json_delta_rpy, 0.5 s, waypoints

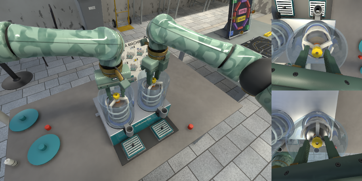R 550 -75 277, 1 0 -100, 70 -71 0, 38. L 463 75 276, 0 0 -100, -32 95 0, 38. Base. Head 0 49. Camera 153 0 656, 66 0 -75, 0 -100 0

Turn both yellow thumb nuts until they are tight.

{"right": {"position": {"x": 0.3, "y": 0.1, "z": 0.4}, "rotation": {"roll": -0.1, "pitch": -0.4, "yaw": 21.4}, "grip": 0.19}, "left": {"position": {"x": 0.1, "y": 0.3, "z": -0.3}, "rotation": {"roll": 0.0, "pitch": 0.2, "yaw": 21.1}, "grip": 0.19}, "base": {"forward": 0.0, "left": 0.1, "turn_left": 0.0}, "head": {"pan": -0.1, "tilt": 0.0}}
